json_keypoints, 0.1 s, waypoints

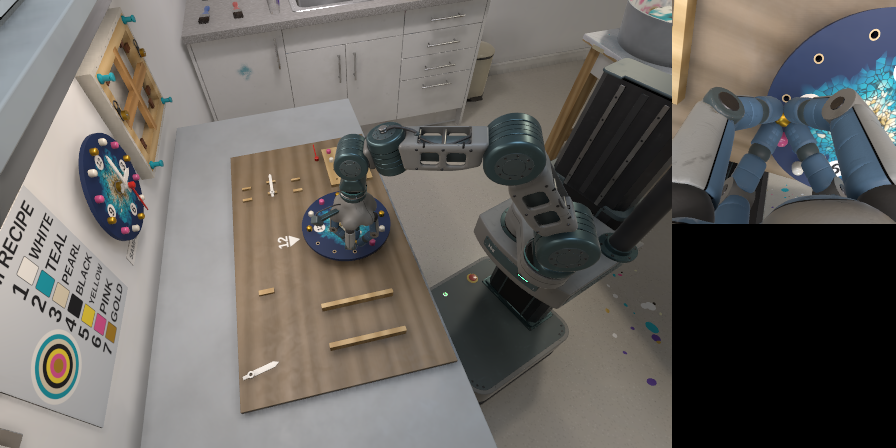R 513 -176 100, 3 3 -100, -66 -75 -4, 10, tips 0 -14 157, 13 0 157, 0 15 158, -15 0 158. Base. Camera 786 300 839, -27 -57 -77, -87 50 -6
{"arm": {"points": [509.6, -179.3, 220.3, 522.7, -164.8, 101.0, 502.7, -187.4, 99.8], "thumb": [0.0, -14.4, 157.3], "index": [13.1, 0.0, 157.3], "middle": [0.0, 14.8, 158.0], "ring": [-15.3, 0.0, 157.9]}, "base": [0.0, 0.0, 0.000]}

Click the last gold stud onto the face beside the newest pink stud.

{"arm": {"points": [482.6, -211.9, 189.5, 519.8, -169.9, 82.9, 507.6, -183.7, 75.1], "thumb": [0.0, -10.0, 155.4], "index": [7.1, -2.0, 154.3], "middle": [0.0, 9.6, 155.8], "ring": [-7.3, -2.0, 153.9]}, "base": [0.1, 0.0, -0.001]}
